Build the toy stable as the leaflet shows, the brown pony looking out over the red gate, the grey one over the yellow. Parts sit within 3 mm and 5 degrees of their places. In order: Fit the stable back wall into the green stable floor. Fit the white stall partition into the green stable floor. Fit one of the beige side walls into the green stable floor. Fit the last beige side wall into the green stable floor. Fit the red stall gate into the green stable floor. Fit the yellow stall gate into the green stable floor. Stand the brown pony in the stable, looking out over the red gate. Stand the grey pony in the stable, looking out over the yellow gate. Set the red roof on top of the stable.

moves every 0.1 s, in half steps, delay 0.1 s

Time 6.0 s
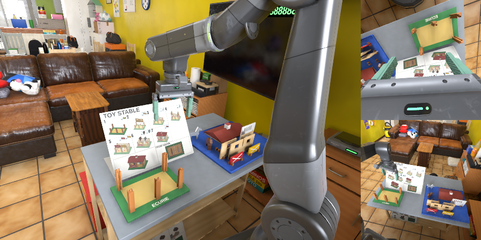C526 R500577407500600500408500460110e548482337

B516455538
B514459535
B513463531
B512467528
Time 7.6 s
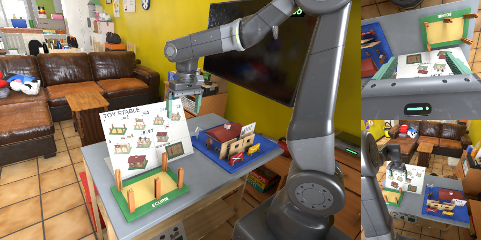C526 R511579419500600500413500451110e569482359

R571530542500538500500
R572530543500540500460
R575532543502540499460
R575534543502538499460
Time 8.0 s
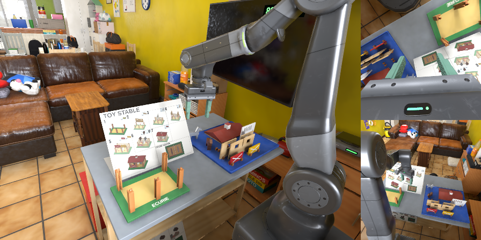C526 R526586429500600499403499477061e572482362

R572534543502538499464
R572534543502538499500
R572534543502538499500
R572534543500540500500
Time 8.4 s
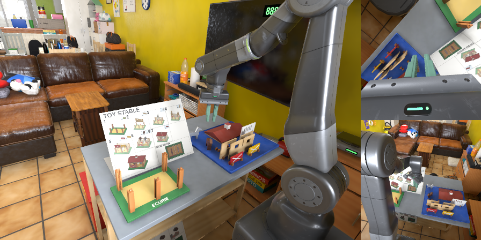C526 R541593438500600500400500506015e573482368

R574536542500540500500
R574538542502538499500
R572538543502538499500
R572540543502538499500
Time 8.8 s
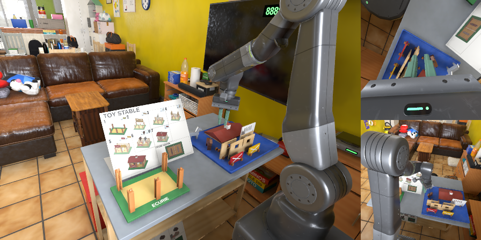C526 R557602448500600500406500534015e574485377

R572542543502540499500
R572544543500540500500
R572546543500538500500
R571550542502538499500
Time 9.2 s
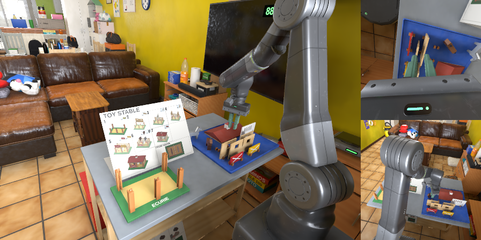C526 R572611458500600499420500560015e577489389

R567556537502536499500
R559558534502532499500
R538550522502520499500
R519538510502510499500
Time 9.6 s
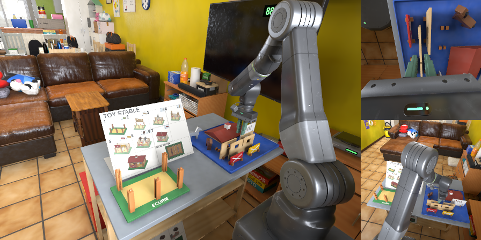C526 R586623466500600499438500578015e580496402

R507518502
hold
hold
hold
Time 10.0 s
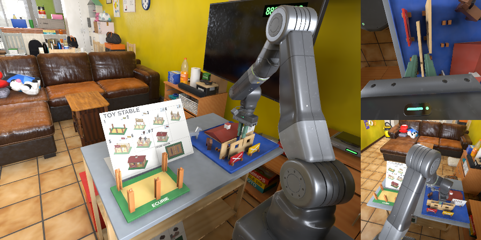C526 R587627467500600500440500580015e581498406

hold
hold
R499498496
hold
hold
R500498497
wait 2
R500512497
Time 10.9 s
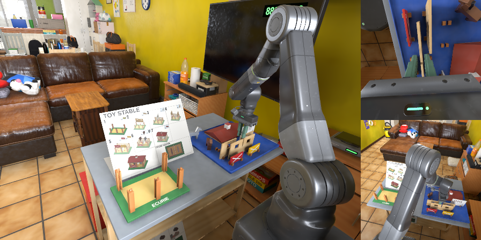C526 R587627467500600500439500580015e581498406

R499528496501502502500
R499536496
R500536497
R500530497
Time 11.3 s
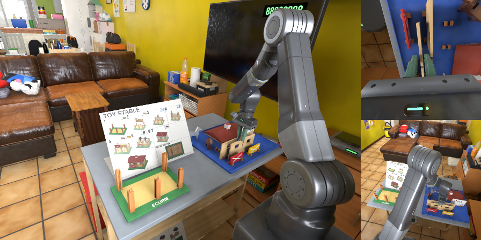C526 R587632466500600500440500580015e580500409

R500522497
R500510497
hold
hold
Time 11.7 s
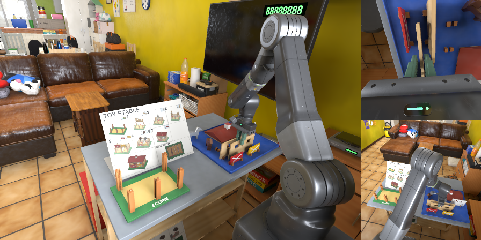C526 R587637466500600500440500580015e580503413

R499498498500500500485
hold
hold
hold
hold
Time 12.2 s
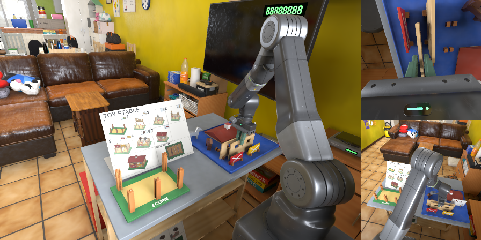C526 R587637466500600500440500580005e580503413

hold
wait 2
R500478497
R499456496
R487434485
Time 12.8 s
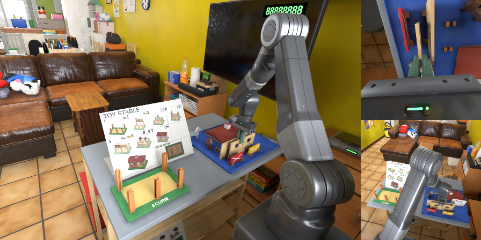C526 R587634466500600500440500580005e580502412

R472424474
R450426458
R433436444
R421448436
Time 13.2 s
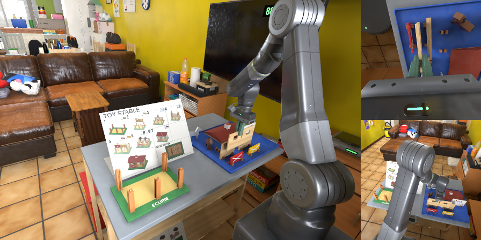C526 R579620460500600500440500580005e579494399

R415458436
R412466436
R409472439
R406476441
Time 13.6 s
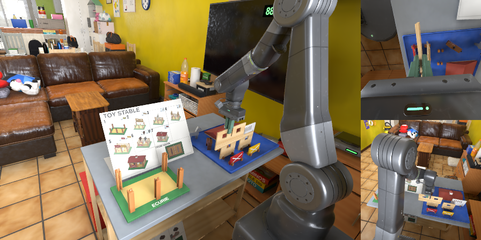C526 R561611447500600500440500580005e574487384

R405478442
R403482444
R402484445
R400486449498502501500
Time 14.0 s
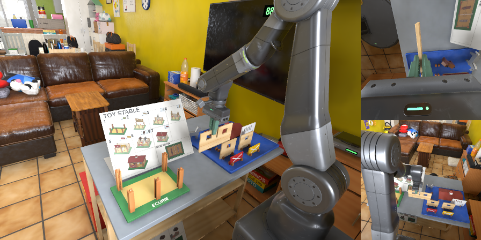C526 R541607435500600500440500580005e569485374

R400488449
R397492452
R397492455
R397494458
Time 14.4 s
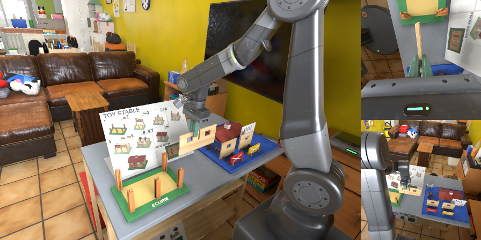C526 R519604424500600500441500581005e563485369

R395496459
R392498461
R392500464
R393502466
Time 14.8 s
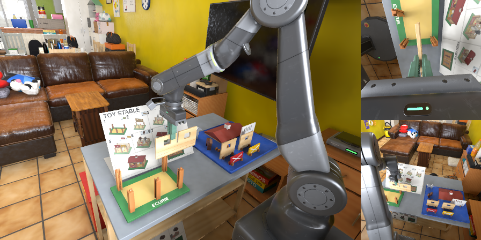C526 R496604415500600500441500581005e553488367

R394502470
R398506475
R407510478
R429516482
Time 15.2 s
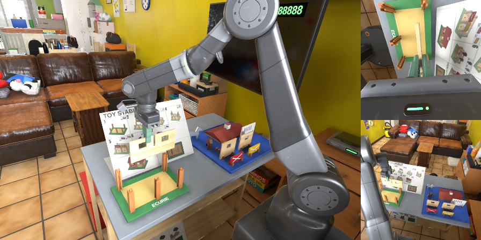C526 R474605409500600500441500581005e539494366

R455516491
R482508497501502502500
R496502498
hold
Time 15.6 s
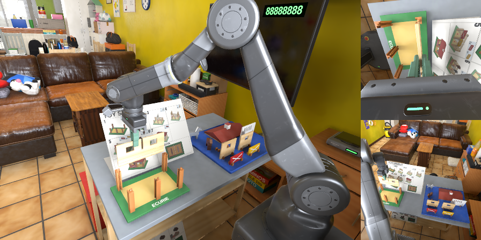C526 R465608407500600500442500581005e531499366

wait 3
R506496500
R507496502
hold
hold
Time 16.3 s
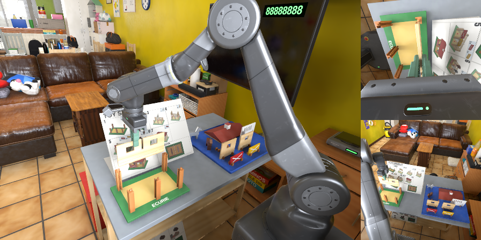C526 R465608407500600500442500581005e532499366

hold
R503510500
R504522502
R504530502
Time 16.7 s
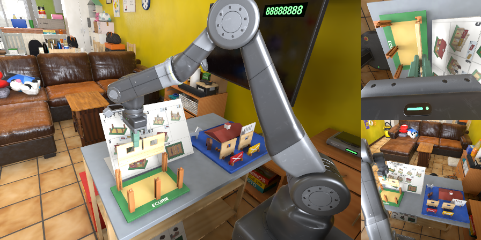C526 R465610408500600500442500581005e531499366

R503530500
R503540500
R503550500
R503560500
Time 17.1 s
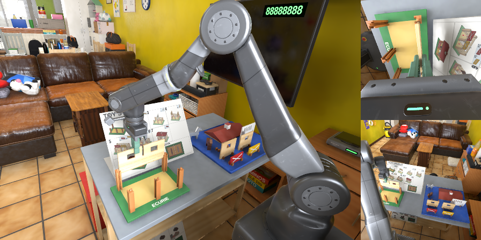C526 R465618408500600500441500581005e528502368

R503564500
R503560500
R503550500
R504536499
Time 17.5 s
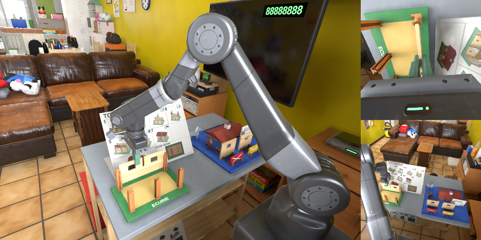C526 R465631408500600500441500581005e522508370

R504522499
R502508499
hold
R503498500
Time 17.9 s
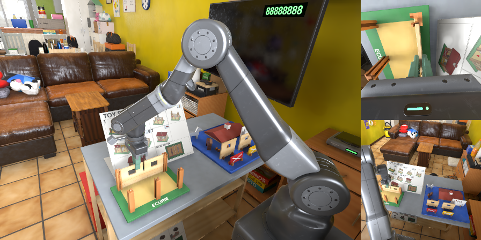C526 R465636408500600500442500581005e519511371

hold
R503500500500500500523
hold
hold
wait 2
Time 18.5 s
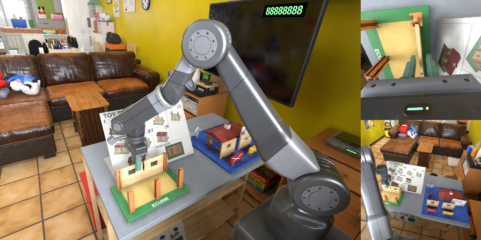C526 R465636408500600500441500581028e519511371

hold
hold
R502478499
R506460500
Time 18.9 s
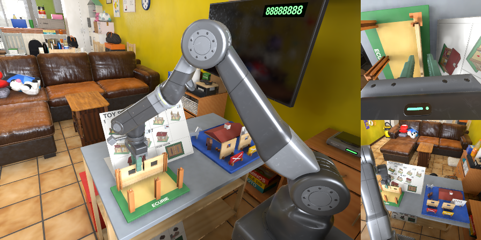C526 R465636408500600500441500581028e519511371

R519448510
R535448522
R557452538
R574462552
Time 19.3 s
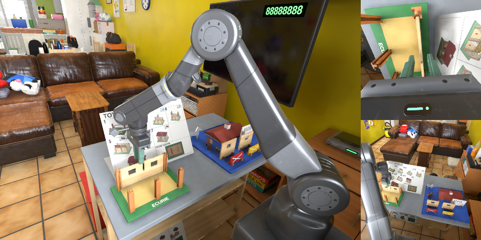C526 R469626410500600500442500581028e525505371

R587472560
R591478561
R591482561500498500500
R591484561
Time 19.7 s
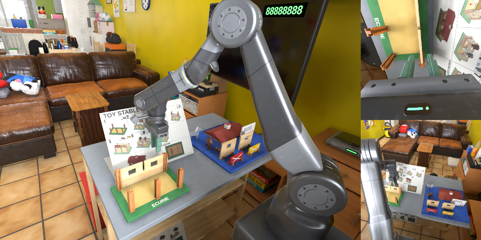C526 R486620422500600500441500581028e536499376

R591488561
R591490561
R591492561
R591492561
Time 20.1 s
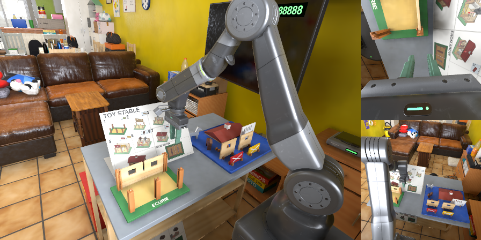C526 R505618436499600500441500581028e546496382

R591494561
R591496561
R591498561
R591498561
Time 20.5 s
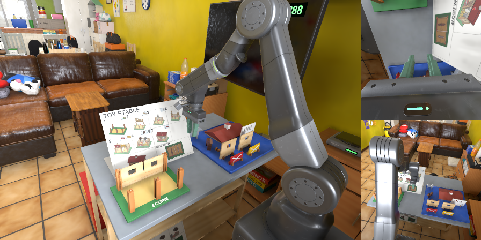C526 R524617450499600500441500581028e555495389

R591498561
R589498563502498499500
R591500561
R591502561
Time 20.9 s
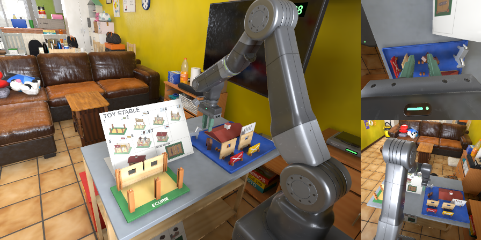C526 R543616463499600500440500580028e563496397

R589504560
R588502561
R589504560
R591504561
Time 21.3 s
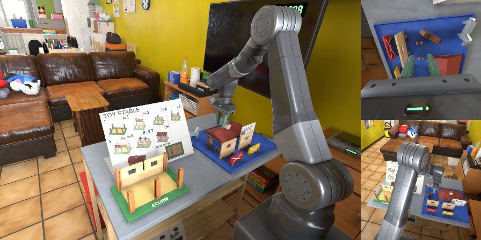C526 R563617477499600500440500580028e571500406

R589506560
R588506561
R588508561
R589510560
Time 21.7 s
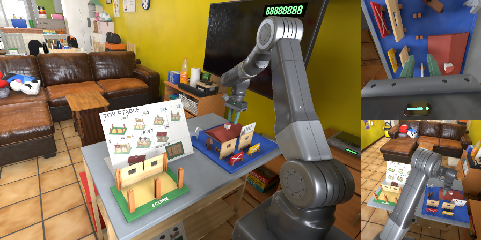C526 R582619491499600500440500580028e579506416

R588510558
R587512560
R581516557502498499500
R575520549
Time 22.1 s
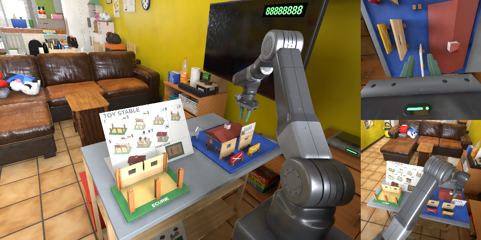C526 R601621504499600500440500580028e588515426

R556522536
R534520521
R515512508
R503502500500500500500
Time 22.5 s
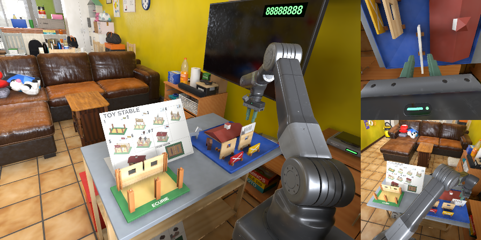C526 R614626513500600500439500580028e595524433

hold
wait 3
R497498497
R496496495
hold
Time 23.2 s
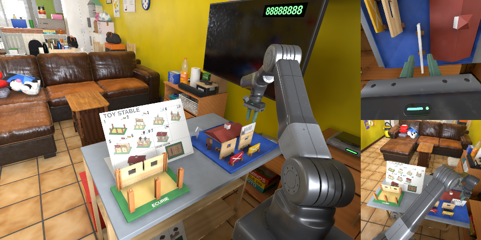C526 R614627513500600500439500580028e595525433

R497498497
hold
hold
R499512496
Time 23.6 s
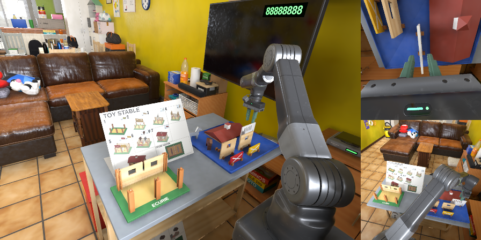C526 R613627513500600500439500580028e595525433

R499528496
R497538497
R499536498
R500530497
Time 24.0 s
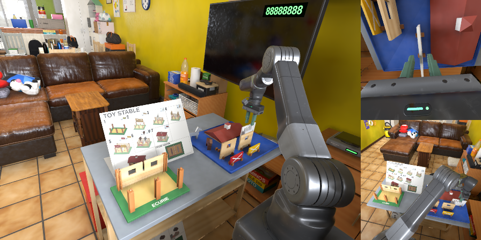C526 R613632513500600500439500580028e595527435

R500522497
R499510496
hold
hold
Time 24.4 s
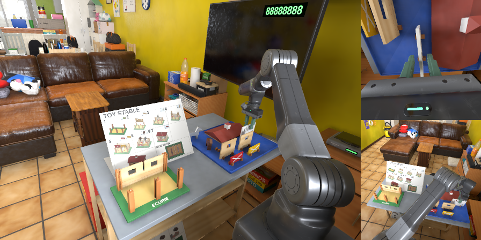C526 R613637513500600499439500580028e595530436

hold
R500498500500502500472
hold
hold
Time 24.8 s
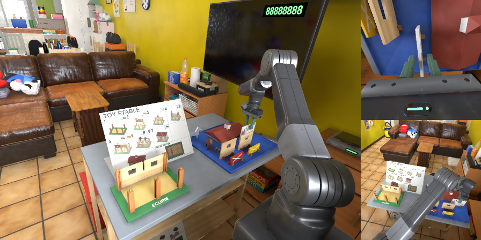C526 R613637513500600499440500580028e595530436

hold
hold
hold
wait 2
R500478497
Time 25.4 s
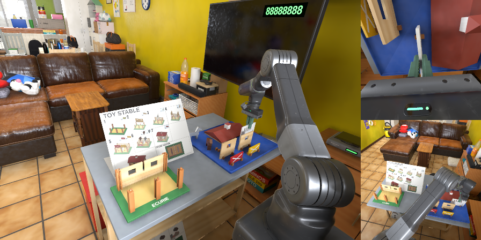C526 R613637513500600499440500580005e595530436

R496454495502498499500
R487428488502496499500
R472416474500492500500
R453416459500484500500
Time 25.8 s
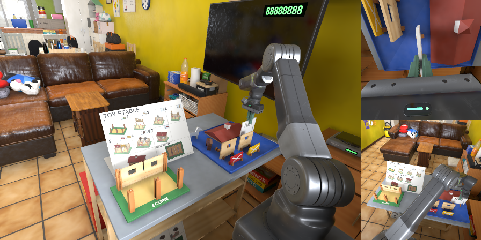C526 R611627512500600500438500579005e594525433

R436430445500478500500
R422444435500474500500
R418454431498474501500
R415462430498474501500
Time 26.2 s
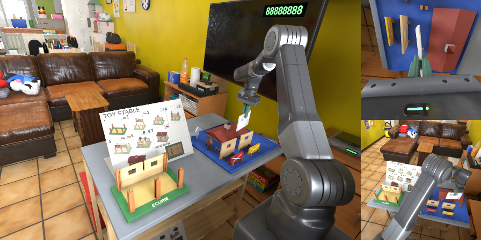C526 R597613500500600501426500567005e587510421

R414468429498472501500
R413474427500470500500
R414476426500472500500
R414480426500472500500
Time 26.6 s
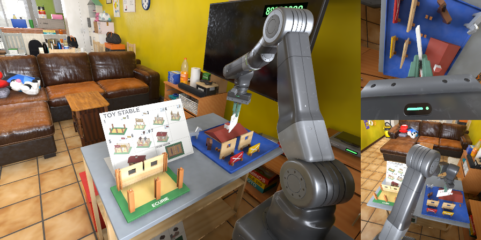C526 R579607485500600500414500550005e580499408

R412482426498472501500
R412484426498470501500
R412486426498470501500
R412490426500472500500
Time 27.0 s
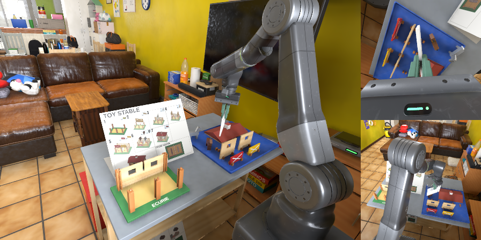C526 R560603469500600500405500530005e573493395

R412492426500472500500
R413492427498472501500
R414492426498472501500
R414494426498470501500
